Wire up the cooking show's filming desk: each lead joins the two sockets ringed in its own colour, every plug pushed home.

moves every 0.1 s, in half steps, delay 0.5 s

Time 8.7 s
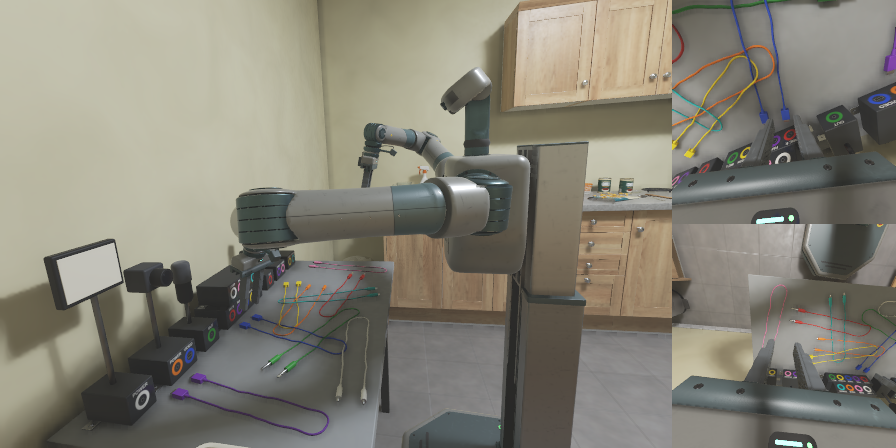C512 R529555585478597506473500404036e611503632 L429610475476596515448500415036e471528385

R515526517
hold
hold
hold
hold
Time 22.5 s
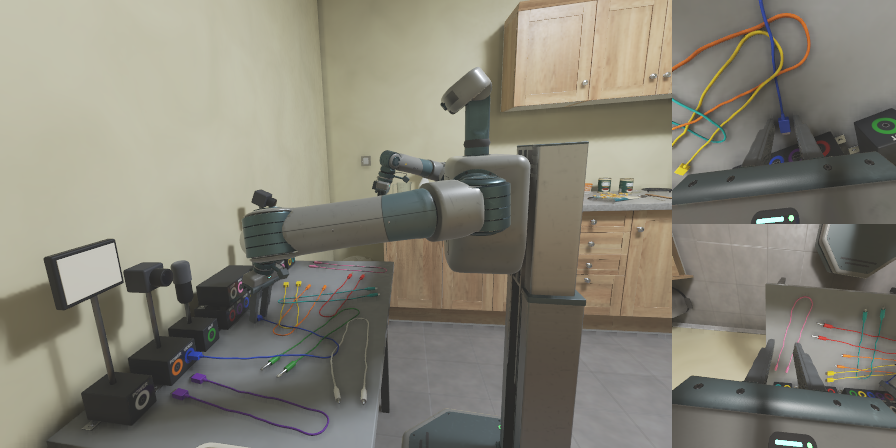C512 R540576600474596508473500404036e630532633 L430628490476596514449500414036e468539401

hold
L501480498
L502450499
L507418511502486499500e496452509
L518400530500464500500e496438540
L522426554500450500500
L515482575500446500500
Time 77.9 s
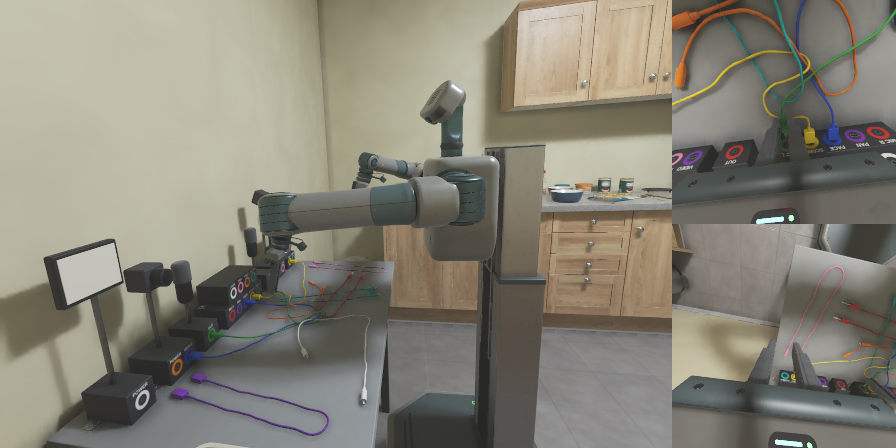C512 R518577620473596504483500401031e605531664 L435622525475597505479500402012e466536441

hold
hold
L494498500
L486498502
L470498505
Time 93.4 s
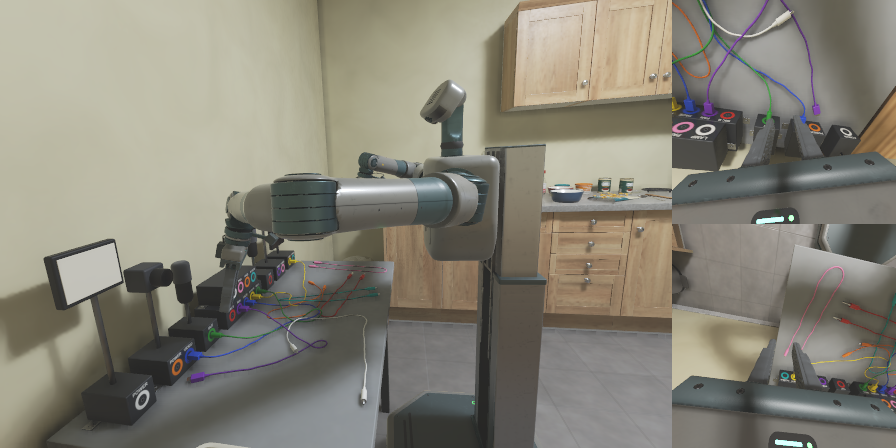C512 R518576620473596504483500401031e605531664 L423596438473596496517501401036e490523372

L496520494500498502500
L500504498
hold
hold
hold
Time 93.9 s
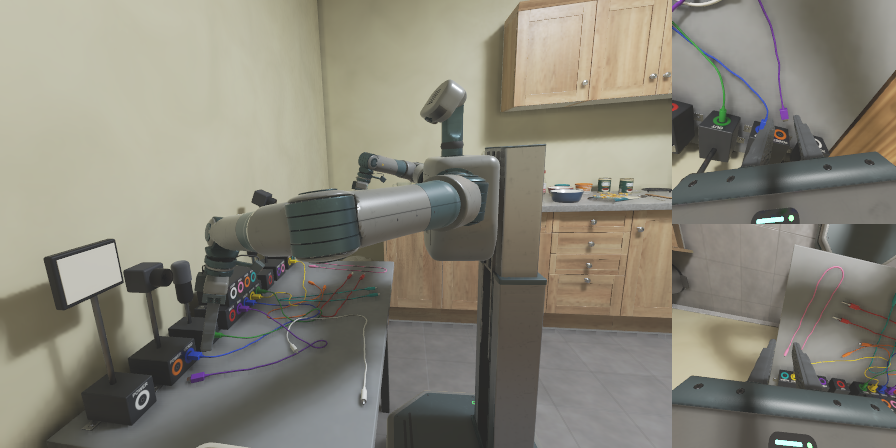C512 R518576620473596504483500401031e605531664 L418609420474596493528500404036e495529366

hold
hold
L502498500
hold
hold
L502498500
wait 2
L490526498500500500494
L480554495
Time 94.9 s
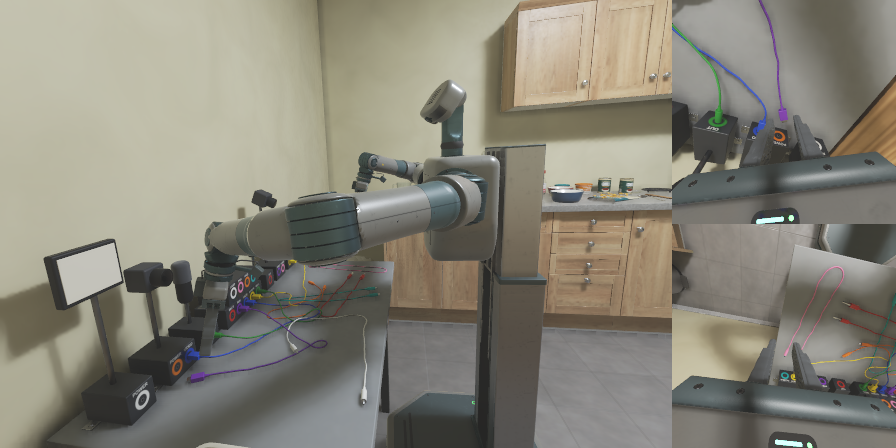C512 R518576620473596504483500401031e605531664 L418610420473596492528500404036e495530366

L474574495
L474578495
L480566493500500500500e481524521
L486554494
L492540496
L494526498
L498516498
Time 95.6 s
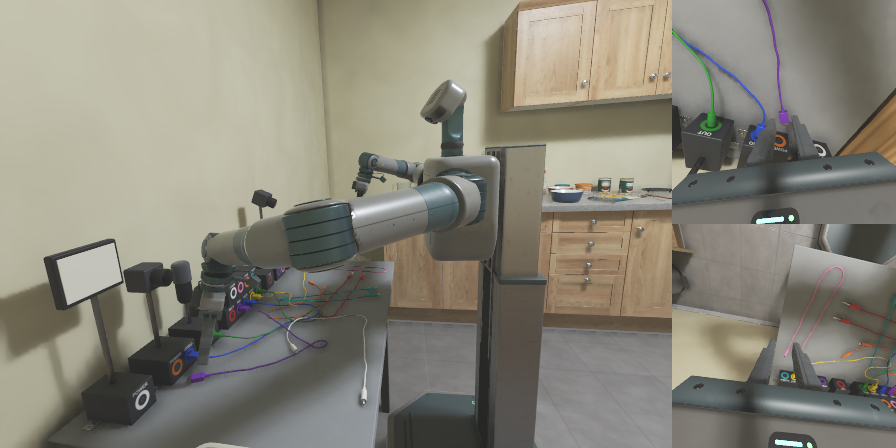C512 R518576620473596504483500401031e605531664 L414619420474596492528500404030e492534368

hold
hold
hold
hold
L500498498500500500470
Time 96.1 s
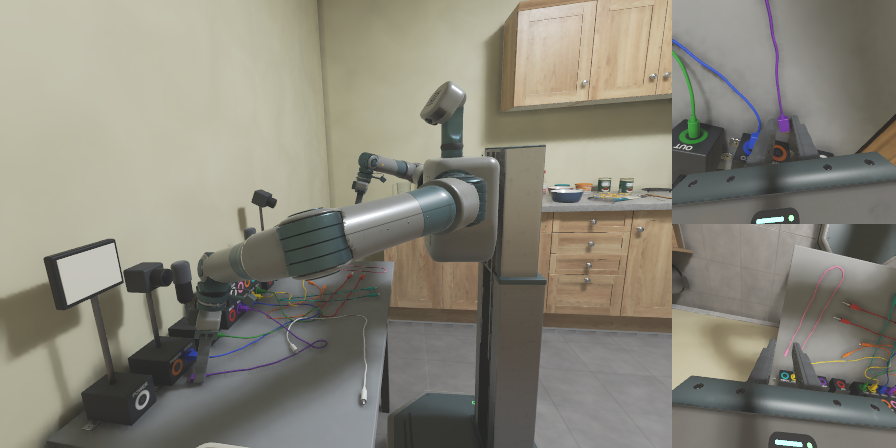C512 R518576620473596504483500401031e605532664 L412628419474596492528500404030e491537371

hold
hold
L502498500
hold
hold
L502478500
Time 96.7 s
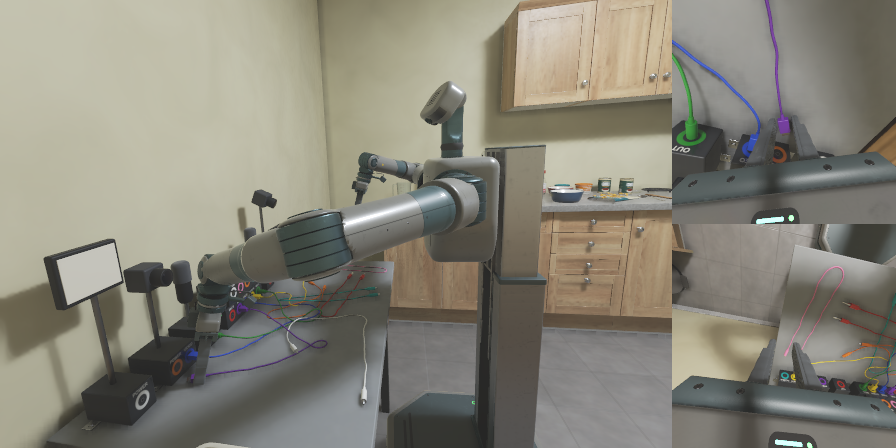C512 R518576620473596504483500401031e605532664 L412628419474596492528500404019e491537371

L502444500
L502400500500502500500
L502362498500504500500
L506340510500508500500
L511336534500510500500
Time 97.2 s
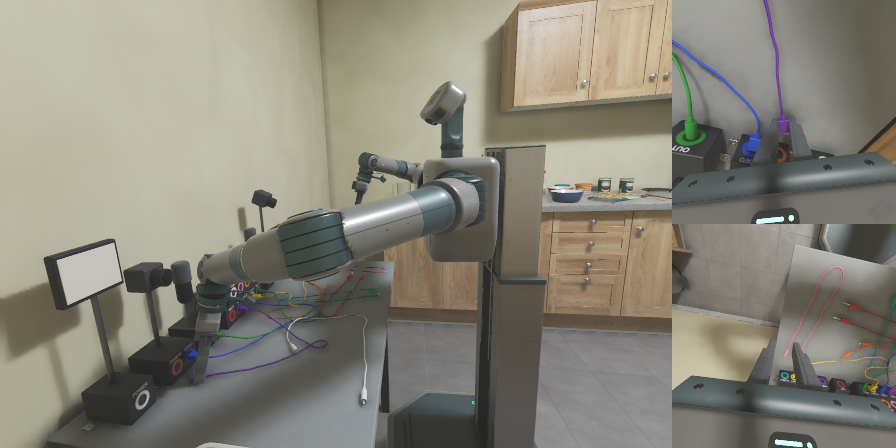C512 R518576620473596504483500401031e605532664 L412628419474596492528500404019e491537371

L522358573500512500500e485436524
L532400613500512500500e468448545
L541442645500514500500e452460568
L546478664500514498500
L548494672500514498500
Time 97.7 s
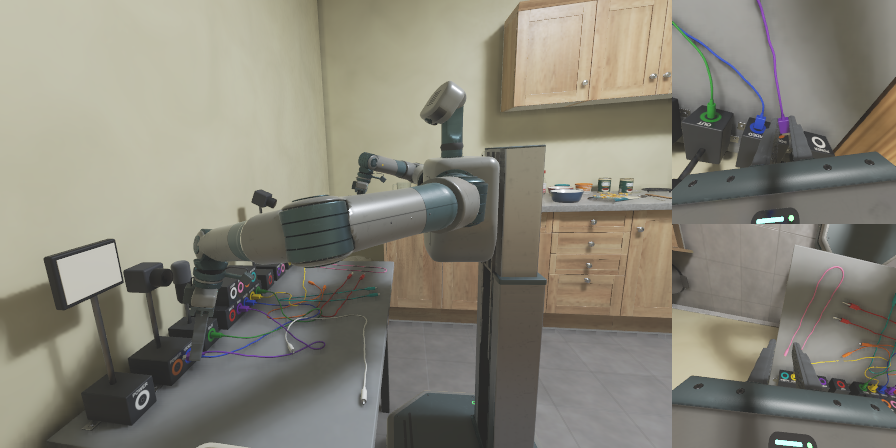C512 R518576620473596504483500401031e605532664 L412607420473596493525500403019e493527368

L550504674500514498500
L550508674500514500500
L550508674502514500500e442494618
L550508674502516500500
L548506674502516500500
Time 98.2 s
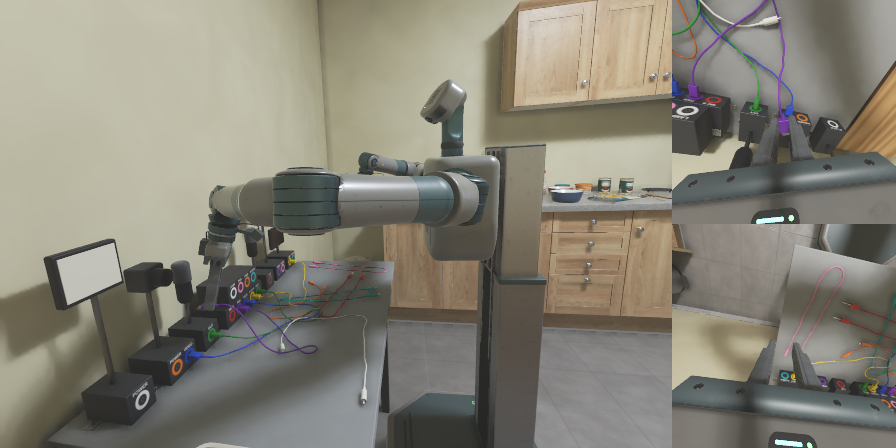C512 R518577620473596505483500401031e605531664 L417591440473596495518500402019e487520376

L550508674502516500500
L550508674502516500500
L550508674502516500500
L550506674500516500500
L548506674500514500500e484504662
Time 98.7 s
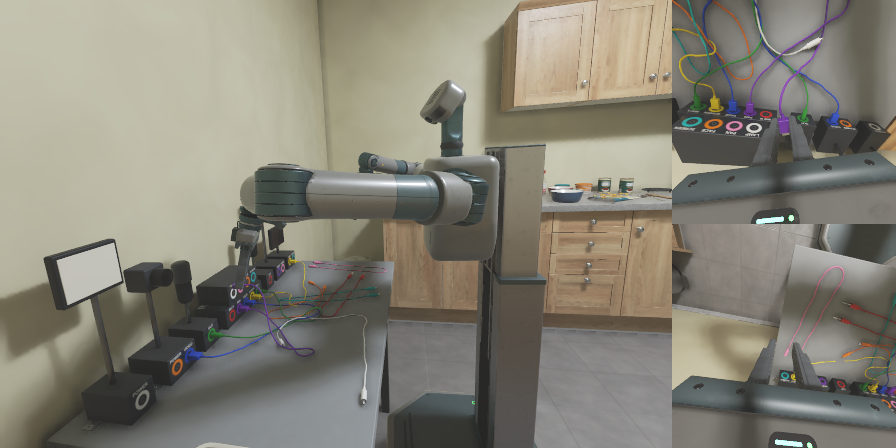C512 R518576620473596505483500401031e605531664 L426592474473596497509499400019e476518397

L550506674502514500500e494502662
L550508674502514500500e504504664
L550508674502514502500e512514661
L548506674502514502500e522516665
L548506674502514502500
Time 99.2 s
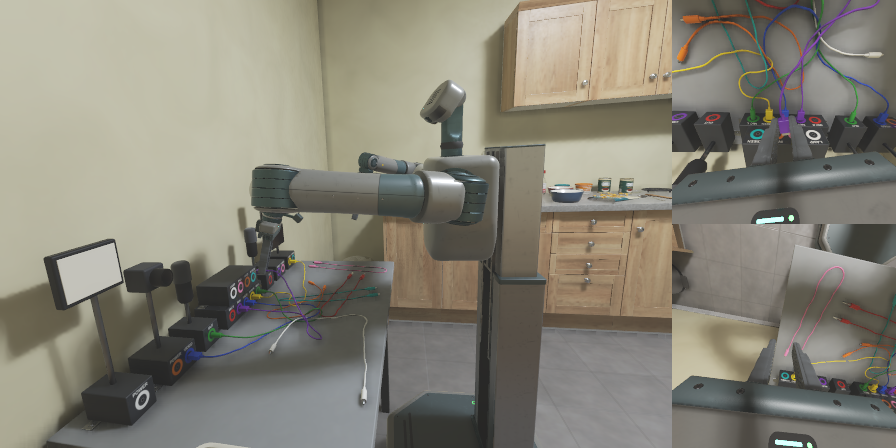C512 R518577620473596504483500401031e605531664 L436594512473596500497499400019e467519431

L544520670502514500500
L536540663502514500500
L517574637502512500500
L493610598502510502500
L470622557
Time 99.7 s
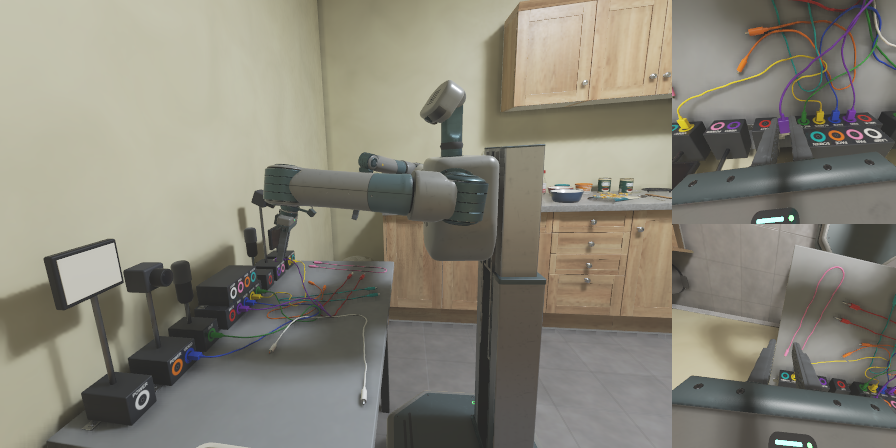C512 R518577620473596505483500401031e605531664 L445596546473596502488499401019e470521463

L457612527
L460578511
L472544503
hold
hold
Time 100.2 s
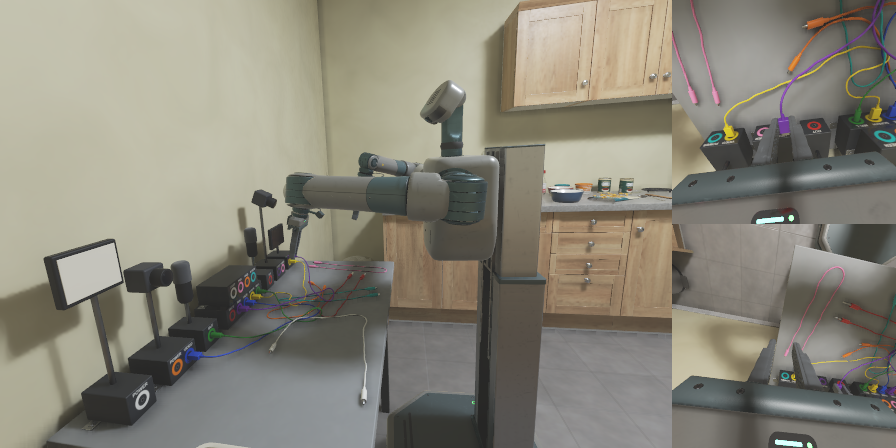C512 R518577620473596504483500401031e604531664 L449608574474597504480499402019e478532488

L500500496
hold
hold
hold
hold
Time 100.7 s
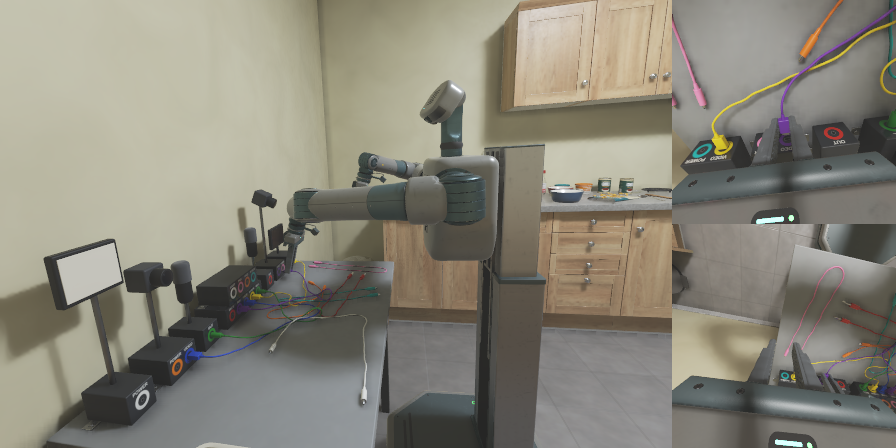C512 R518577620473596504483500401031e605531664 L443621577474596505479500402019e480539491

L502498496
hold
hold
L502496496
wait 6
L492498498
L484498499502500502500
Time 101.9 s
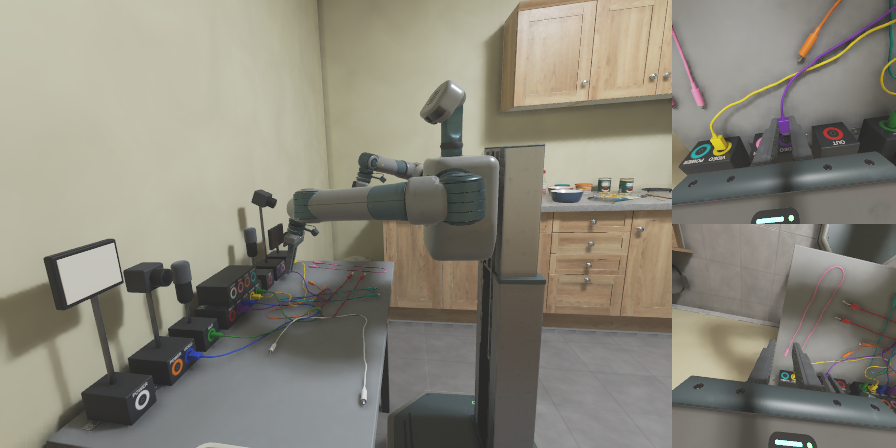C512 R518577620473596504483500401031e605531664 L443621576473596505479500402019e480540491

L478498501
L476498503
L464498507
L454496510
L456496508
L460498507
L480498503
L490498500
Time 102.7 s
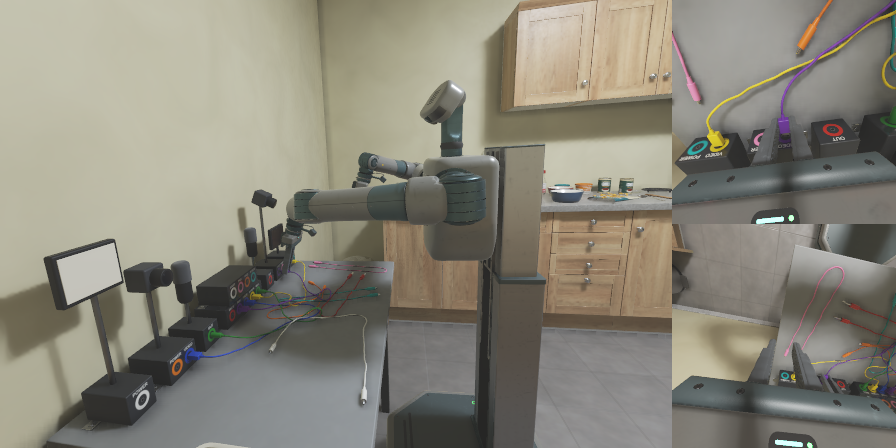C512 R518577620473596504483500401031e605531664 L440621577473596506479500402019e481540492

L498498498
L502498496
hold
hold
L502496498
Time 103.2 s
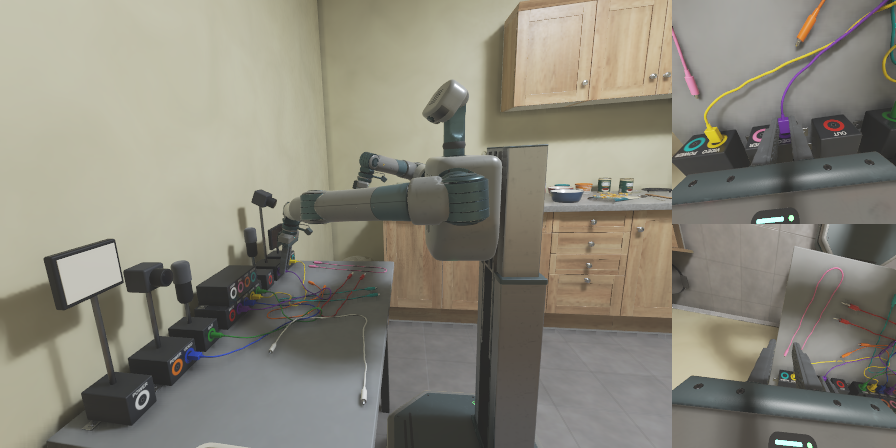C512 R519576620473596504483500401031e604531664 L438621577476597505479499402019e483542496

hold
hold
R502498498500500500497 L502496498500500500512
hold
hold
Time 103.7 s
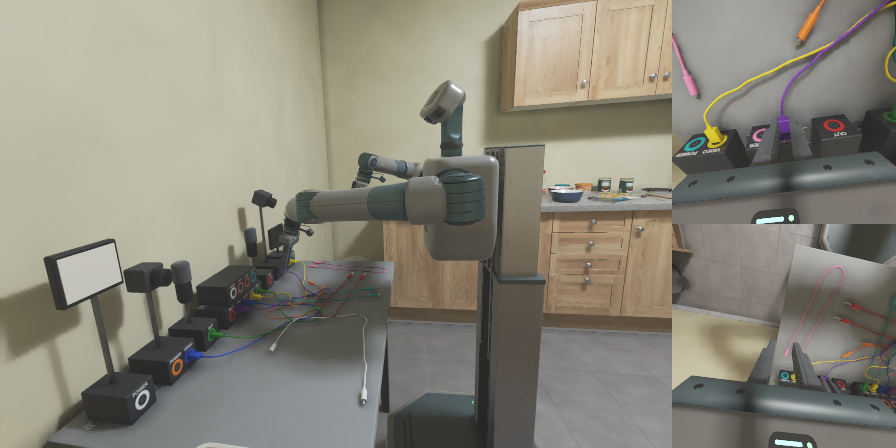C512 R518577620473596504483500401031e604531664 L438621577473596506479500402019e481541493

hold
L504494496
L512464494
L522428491
R502496496 L535388477
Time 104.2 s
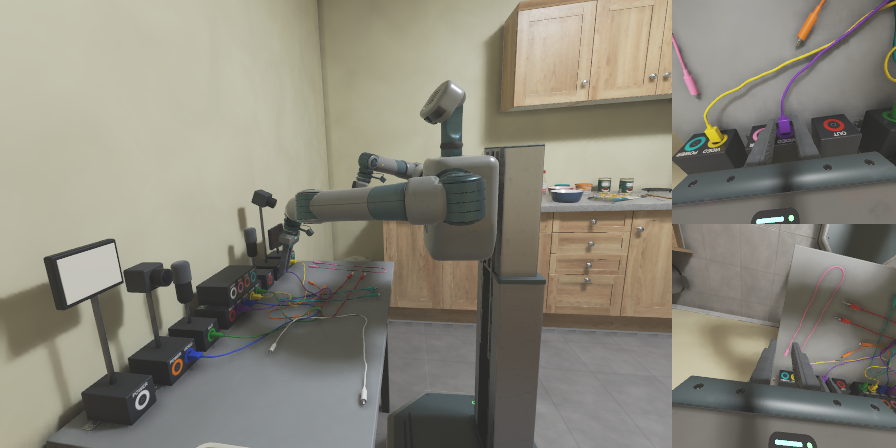C512 R518577620473596504483500401028e605531664 L438621577473596506479500402031e481540493

L546366456
L549372418
R496496494500502500500 L550392382
R473498475500508500500 L547424350
R444498452500520500500 L544450331
R408498427500536500500 L542468323500498498500
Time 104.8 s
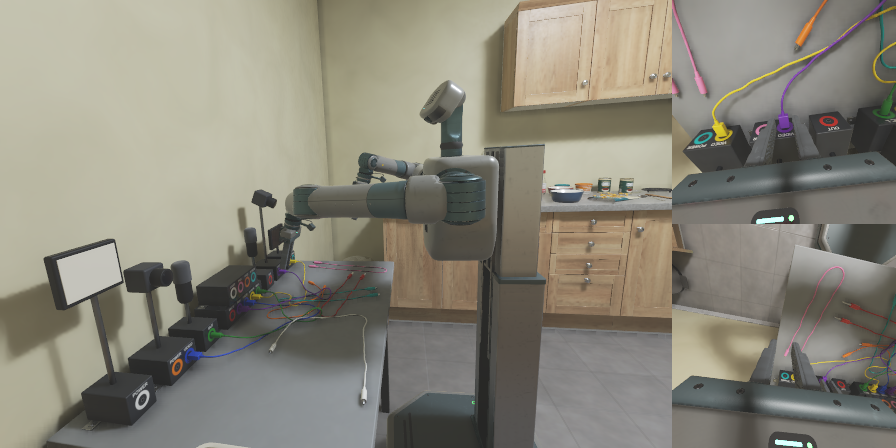C512 R518577620473596504483500401028e605531664 L440613576473596506479500402031e480535490

R385498408500554500500 L540476319
R371498397502566500500e263432460 L540478319
R368498391500574500500 L542480317498498498500
R372500386500578502500 L542480317
R384506380500582502500 L542478317498498498500
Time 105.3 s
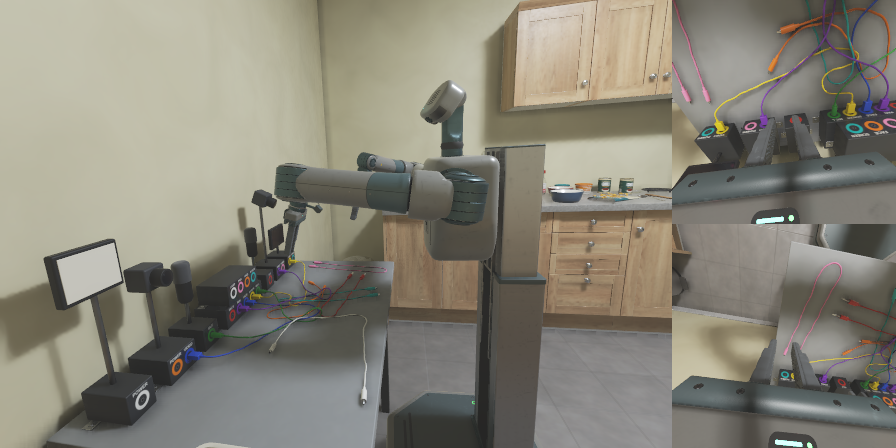C512 R514576616473596505478499403028e593527664 L450593552472596506479500402031e470518460

R407518367500584502500 L542478319498498498500
R433532356500584502500e308480369 L542478319
R465546347500584502500e329492364 L542480319498498498500
R491556344500582502500e349504363 L542480319
R511564342500582502500e365516361 L542480319498498498500
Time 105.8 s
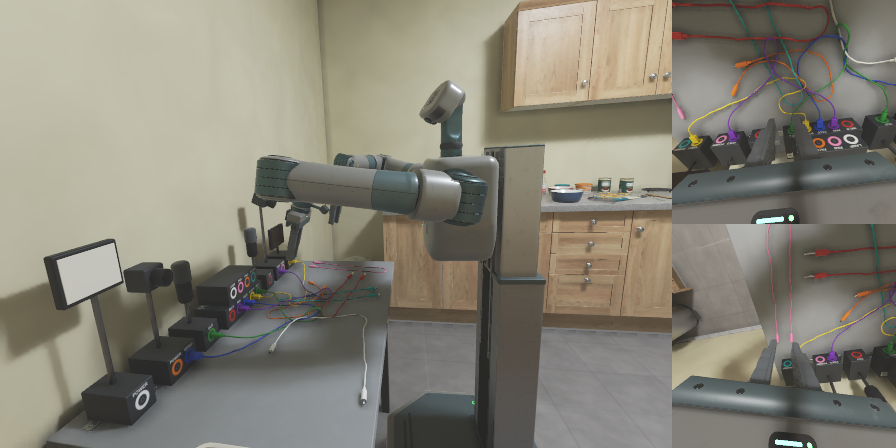C512 R489577597479596517437500422028e548516652 L457589518472596506480501402031e469514426

R521574347500578502500 L542480321
R525592367500574502500 L542480321498496500500e612508324
R524610393500568502500 L542480321
R520612435498550502500 L542478323
R515600471498532502500 L542478323498498498500
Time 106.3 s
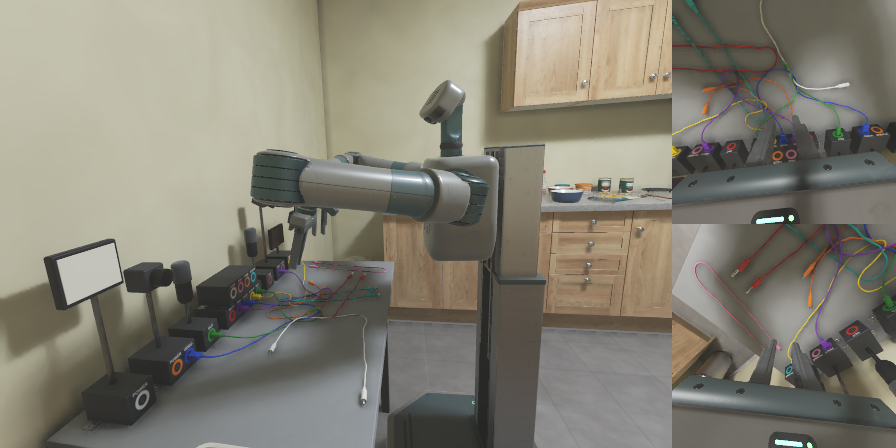C512 R478583572490596525407500462028e520513632 L464586487472596506481501402031e476512399

R510566494498516500500 L542478325
R506536502 L542478325
L542480327
L540480331498498500500
L535484355
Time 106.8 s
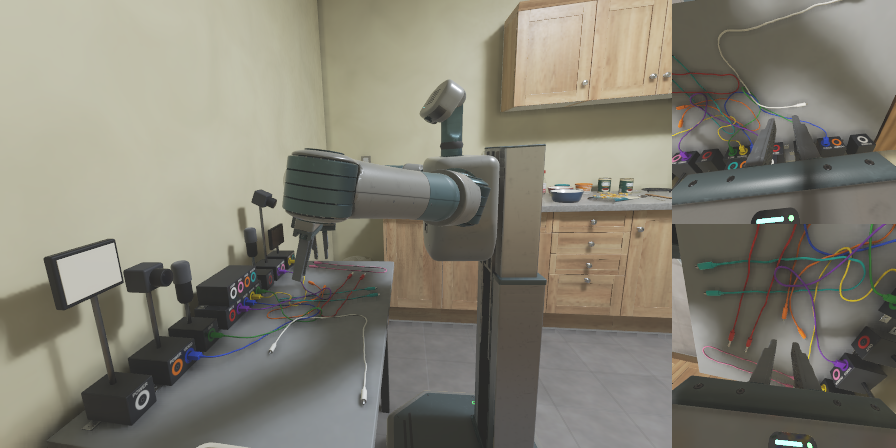C512 R482603547503596528401500512028e500525609 L472581449472596506482501402031e505516358

L528486385
L518490429
hold
L504496486
hold
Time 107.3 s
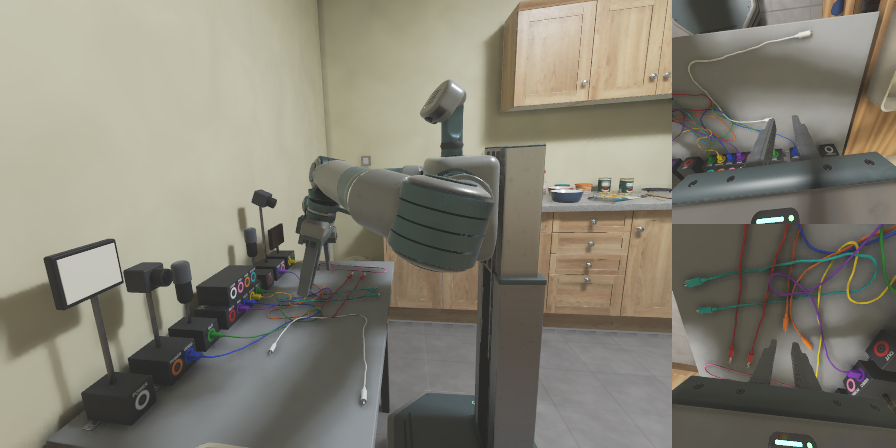C512 R483610546505596527401500516028e500528609 L480578416473596506483501401031e540528337

hold
hold
hold
hold
R502498502 L502498504
